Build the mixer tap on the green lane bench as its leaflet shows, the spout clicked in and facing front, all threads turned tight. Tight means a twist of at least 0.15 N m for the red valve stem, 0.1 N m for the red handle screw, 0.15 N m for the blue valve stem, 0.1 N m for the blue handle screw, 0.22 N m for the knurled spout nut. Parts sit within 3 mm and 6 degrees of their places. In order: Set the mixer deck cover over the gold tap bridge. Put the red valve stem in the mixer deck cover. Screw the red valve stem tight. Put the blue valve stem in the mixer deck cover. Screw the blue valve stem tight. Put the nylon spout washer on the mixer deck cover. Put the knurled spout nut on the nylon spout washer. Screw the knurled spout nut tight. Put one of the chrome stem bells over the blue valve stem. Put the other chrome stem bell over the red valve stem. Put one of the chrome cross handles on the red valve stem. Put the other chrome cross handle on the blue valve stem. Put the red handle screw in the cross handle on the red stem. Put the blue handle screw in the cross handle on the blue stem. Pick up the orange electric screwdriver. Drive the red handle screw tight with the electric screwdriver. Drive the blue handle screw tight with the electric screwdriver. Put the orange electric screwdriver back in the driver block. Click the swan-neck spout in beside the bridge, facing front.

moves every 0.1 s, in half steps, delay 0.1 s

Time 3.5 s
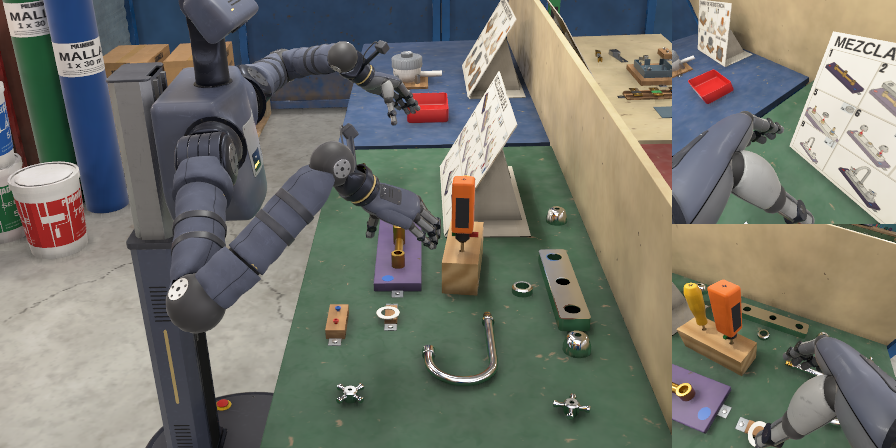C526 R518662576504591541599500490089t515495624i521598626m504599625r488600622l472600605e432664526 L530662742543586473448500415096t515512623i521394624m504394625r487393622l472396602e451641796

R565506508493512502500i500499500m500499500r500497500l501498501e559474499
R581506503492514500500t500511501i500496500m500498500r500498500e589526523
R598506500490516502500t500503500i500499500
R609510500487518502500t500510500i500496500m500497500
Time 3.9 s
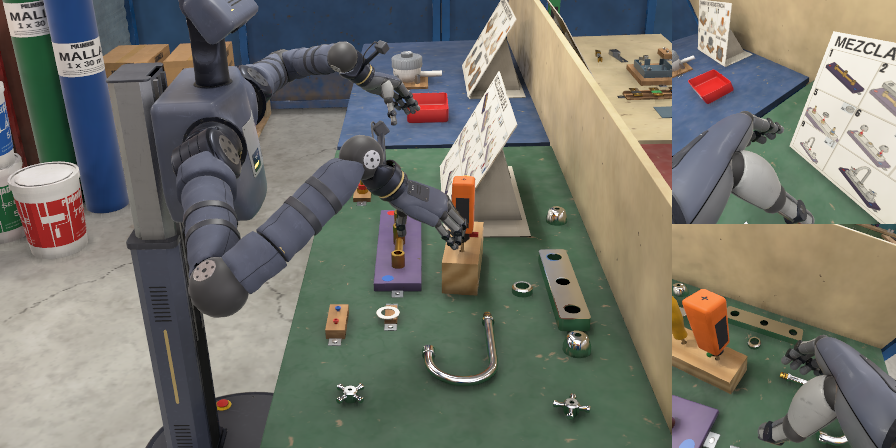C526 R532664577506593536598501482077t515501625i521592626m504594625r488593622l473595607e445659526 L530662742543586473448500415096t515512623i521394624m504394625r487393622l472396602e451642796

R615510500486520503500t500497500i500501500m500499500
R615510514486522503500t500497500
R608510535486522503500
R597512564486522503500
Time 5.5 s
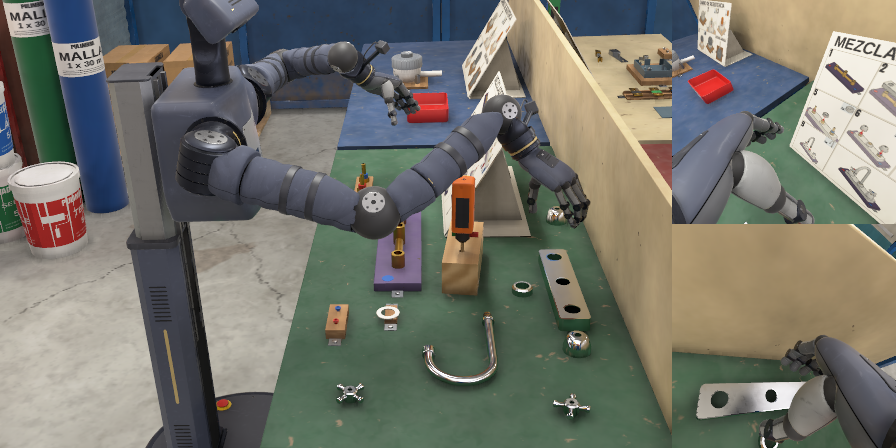C526 R593670606505599509583501444074t515502625i521591626m504591625r488592622l473594607e505653578 L530662742543586473448500415096t515512623i521394624m504394625r487393622l472396602e451642796

R501504496501498499500
R503510491506492497500
R504522482514482494500
R505534472520472491500
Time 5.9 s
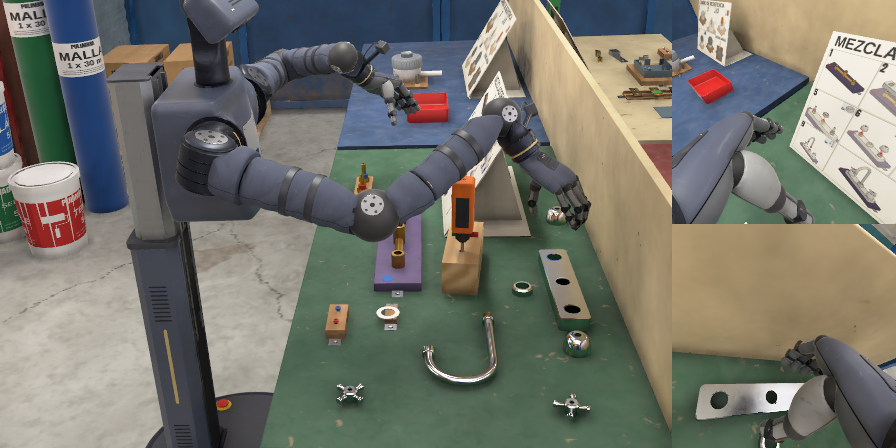C526 R594671605506599511584501447074t515502625i521591626m504591625r488592622l473594607e504655576 L530662742543586473448500415096t515512623i521394624m504394625r487393622l472396602e451642796

R507544465527462490500
R508552460532456490500
R509552459532458490500
R509550465528464491500
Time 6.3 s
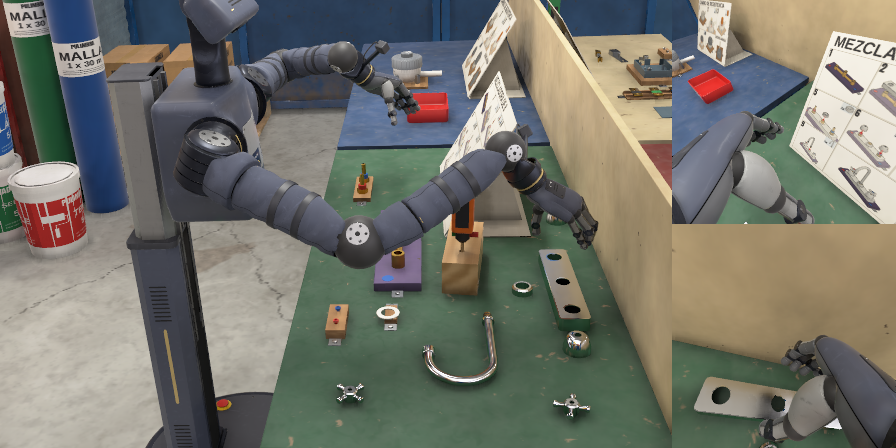C526 R595680599507595530596502471074t515502625i521591626m504591625r488592622l473594607e497663566 L530662742543586473447500415096t515512623i521394624m504394625r487393622l472396602e451641796

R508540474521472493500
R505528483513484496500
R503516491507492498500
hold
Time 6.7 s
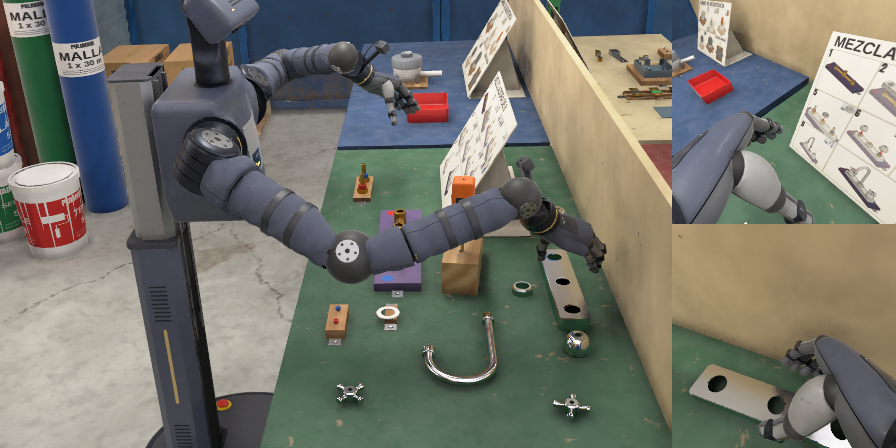C526 R597689594504589546600500492074t515502625i521591626m504591625r488592622l473594607e494667564 L531662742543586473448500415096t515512623i521394624m504394625r487393622l472396602e451641796

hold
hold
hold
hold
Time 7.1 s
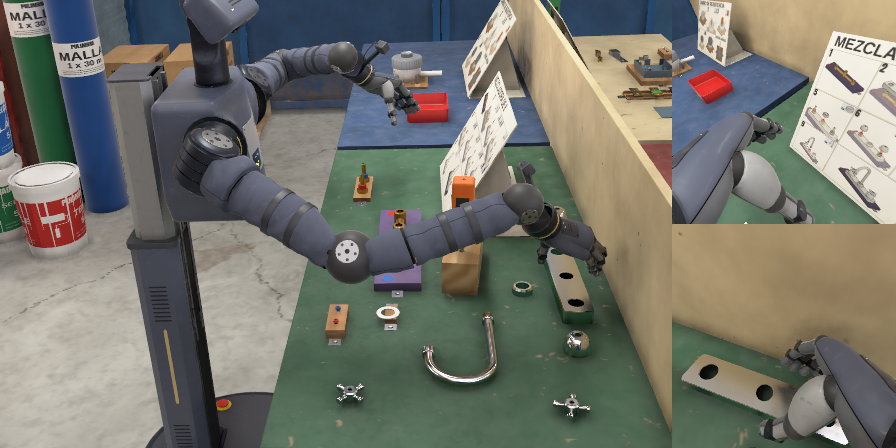C526 R597689593503588547600500493074t515502625i521591626m504591625r488592622l473594607e494668564 L530662742543586473448500415096t515512623i521394624m504394625r487393622l472396602e451642796

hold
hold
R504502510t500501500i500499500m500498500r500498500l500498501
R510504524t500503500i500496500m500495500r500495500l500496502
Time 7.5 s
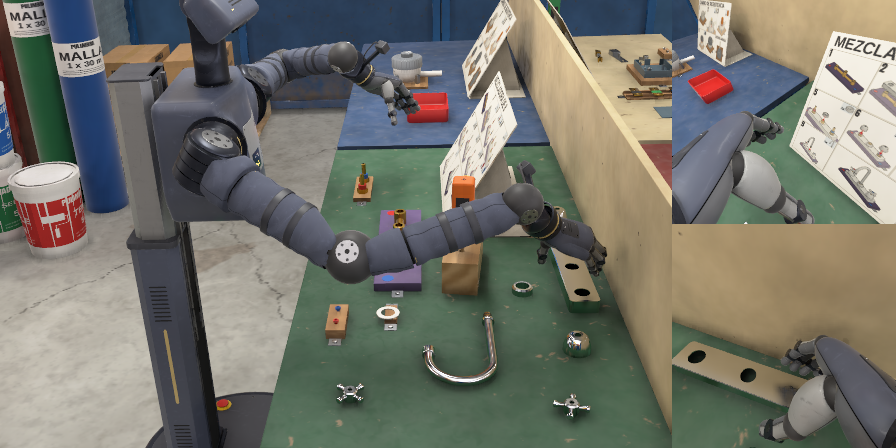C526 R597689593503588547600500493074t515502625i521591626m504591625r488592622l473594607e494668564 L530662742543586473447500415096t515512623i521394624m504394625r487393622l472396602e451642796

R520508545
R528514558t500503500i500496500l500497501e523488536
R528520558i500499500r500498500
R523520548t500513500i500494500m500496500r500499500
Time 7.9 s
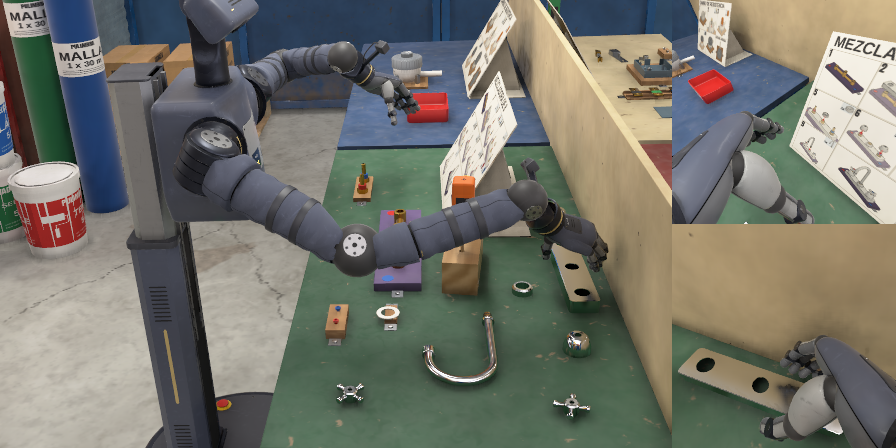C526 R601691602503588547600500493067t515505625i521588626m504587625r488588622l473590609e497666570 L530662742543586473448500415096t515512623i521394624m504394625r487393622l472396602e451641796

R515518531t500502500i500499500m500499500
R507512515t500511499i500493499m500497499
R503506506t500495500i500502500m500502500
Rt500495500
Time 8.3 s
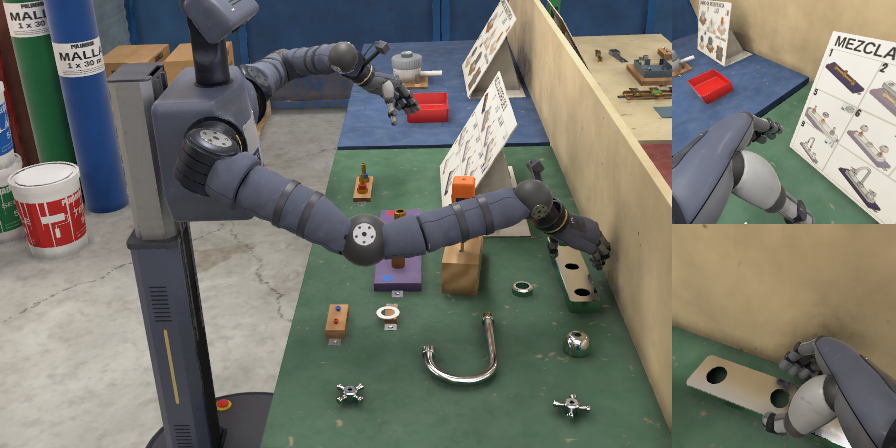C526 R604695609503588547600500493057t515512625i521584625m504585625r488587622l473589609e500666576 L531662742543586473448500415096t515512623i521394624m504394625r487393622l472396602e451641796

hold
hold
R500504500
R500510500
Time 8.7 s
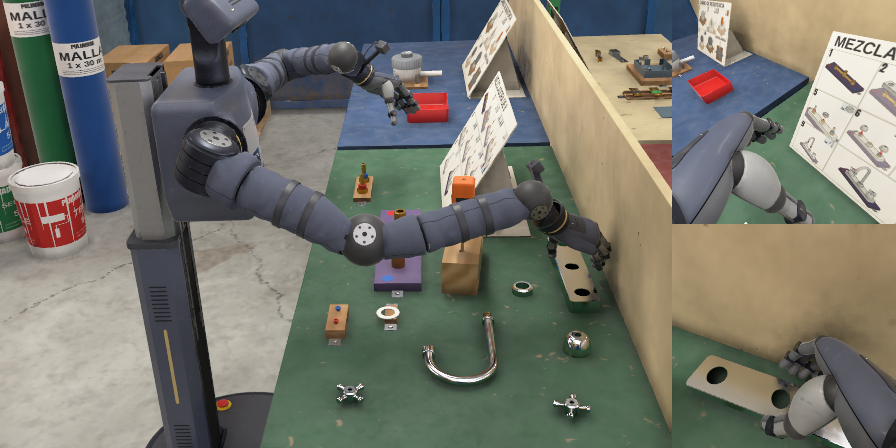C526 R604695609503588547600500493064t515508625i521586626m504586625r488587622l473589609e500666576 L530662742543586473447500415096t515512623i521394624m504394625r487393622l472396602e451641796

R499516501
R499520501
R500524500
R499524499
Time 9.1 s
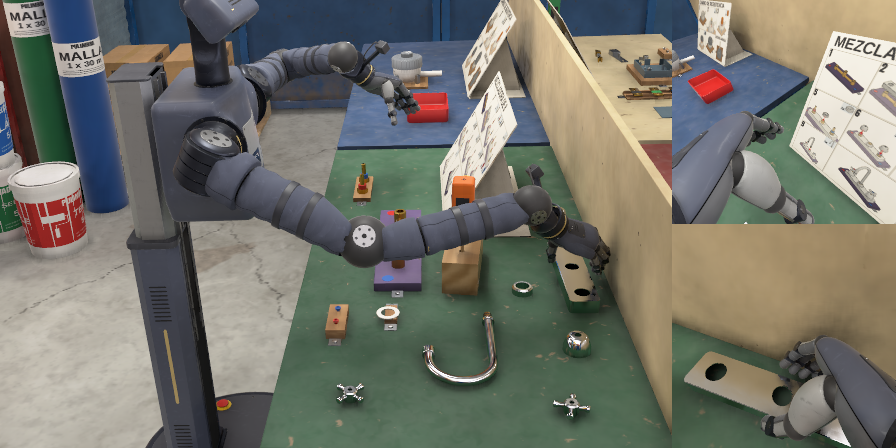C526 R604698609503588547600500493064t515507625i521586626m504586625r488587622l473589609e500667577 L530662742543586473448500415096t515512623i521394624m504394625r487393622l472396602e451641796

R499518499
R500510500
R501504501
hold
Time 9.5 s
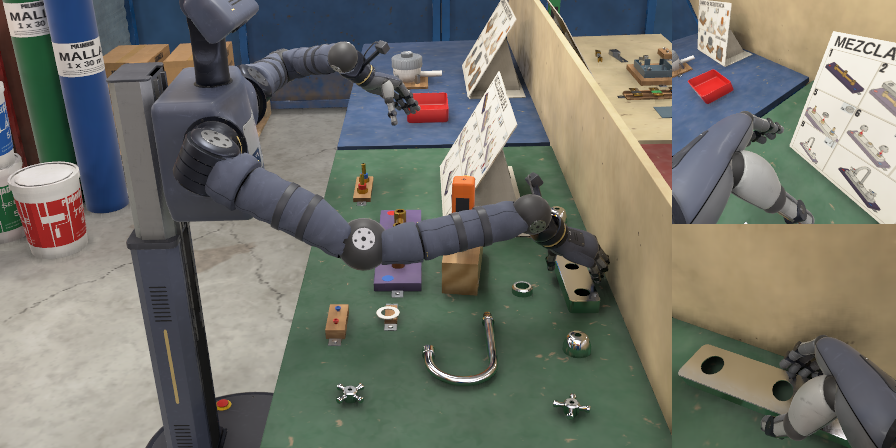C526 R604702609503588547600500493064t515507625i521586626m504586625r488587622l473589609e499668577 L531662742543586473448500415096t515512623i521394624m504394625r487393622l472396602e451641796

hold
hold
Rt500507500i500493500m500495500r500492500l500492500
Rt500510500i500491500r500490500l500490500
Ri500496500m500495500r500495500l500496500
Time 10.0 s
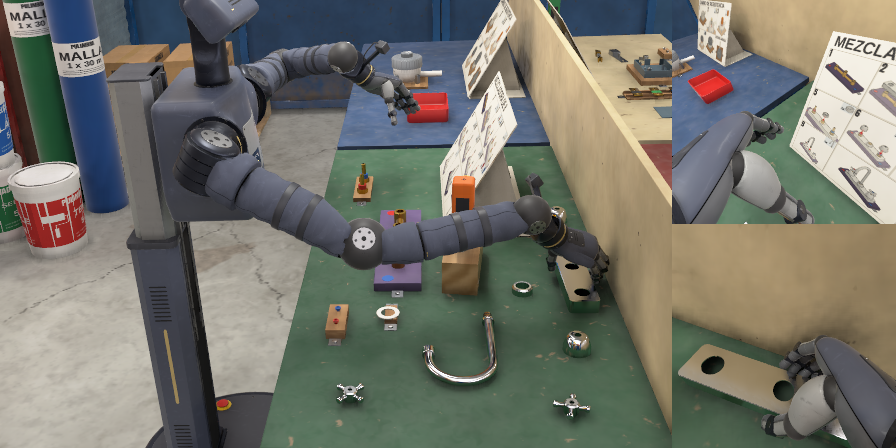C526 R604703609503588547600500493058t515510625i521582626m504584625r488583622l473584610e500668577 L530662742543586473448500415096t515512623i521394624m504394625r487393622l472396602e451641796

Rt500498500m500495500l500497500
Rm500495500
Rt501513498i500491499m500497499r500498500l500496500
Rt502531493i500483497m500494498r500496499
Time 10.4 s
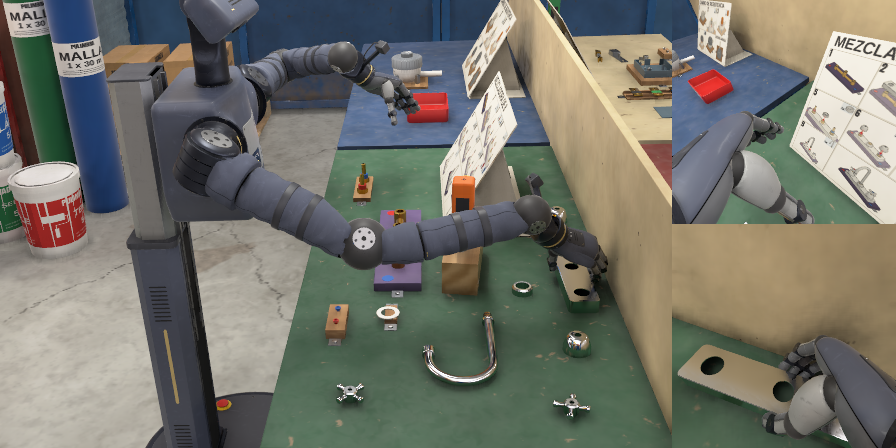C526 R604703609503588547600500493055t515510625i521580626m504579626r488581622l473579609e500668577 L531662742543586473448500415096t515512623i521394624m504394625r487393622l472396602e451641796

Rt503543487i499479495m500491497r500494499
R499494499t503540489m500491498
R499484499t502538489i499478495m500489498
R500468500t501534491i500479496
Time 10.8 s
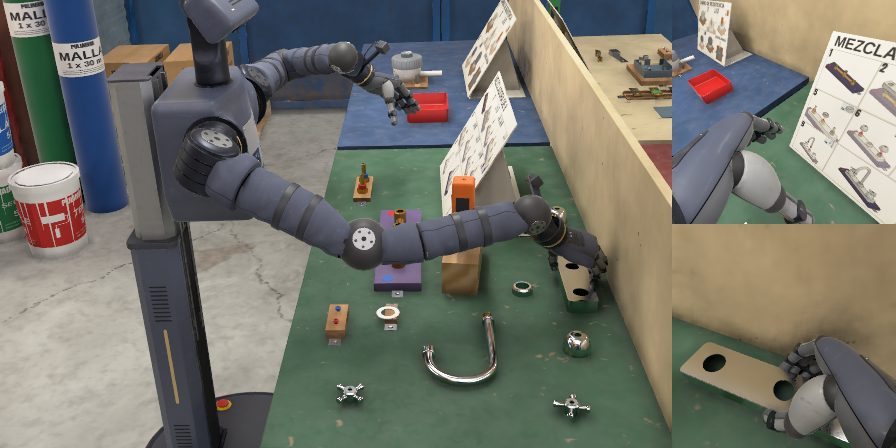C526 R604702609503588547600500493050t516515624i520579625m504580625r487579621l472579609e499668577 L531662742542587473448500415096t515512623i521394624m504394625r487393622l472396602e451641796

R500450500t501528494i500482498m501491499r501496500
R500448500t500523496i500485498m501493499r501497500
R500460500t499519497i500488499m501494499
R499476499t499515498i500490499m500495499r500498500
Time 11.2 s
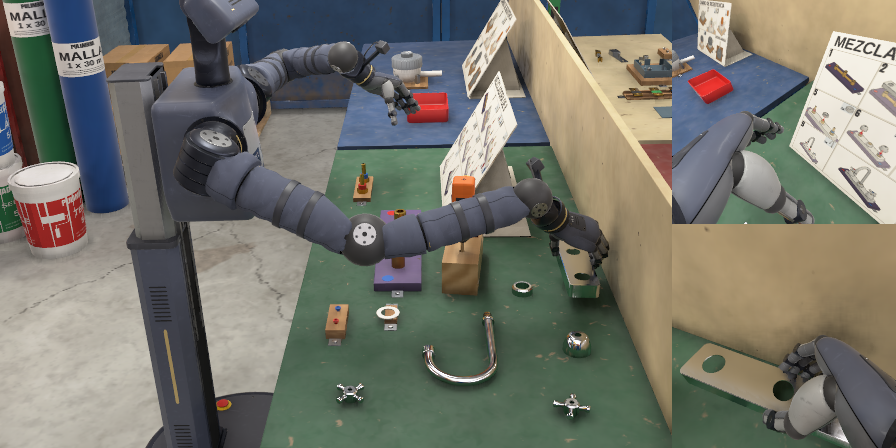C526 R604693609503588547600500493051t516514625i520579626m504579625r488579622l472579609e500666576 L531662742543586473448500415096t515512623i521394624m504394625r487393622l472396602e451641796

Rt499513498i500491499m500496499l501500500
Rt499516498
Rt500521496i500488498m500495499
Rt501526495i500486498m500493499r500497499l500499500
